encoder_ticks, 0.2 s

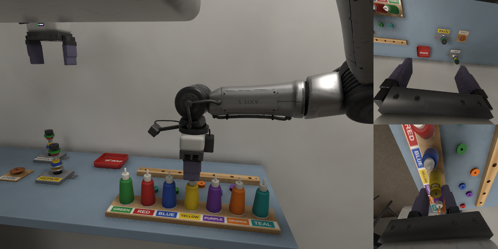R joints 46 34 -89 114 -133 84 -13, 343 -104 116, 0 0 -100, 100 8 0, 33. L joints 72 66 -74 127 -96 94 -121, 405 302 368, 0 0 -100, 0 100 0, 94. Torso joints 592. Base. Camera -161 -188 378, 94 19 -27, 20 -98 2
2570,2437,1041,3350,535,3007,1904,33,2867,2803,1205,3490,955,3115,674,94,592,0,0,2048

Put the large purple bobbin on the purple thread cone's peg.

2592,2455,1055,3360,565,3016,1888,33,2867,2802,1205,3489,954,3115,674,94,592,0,0,2048
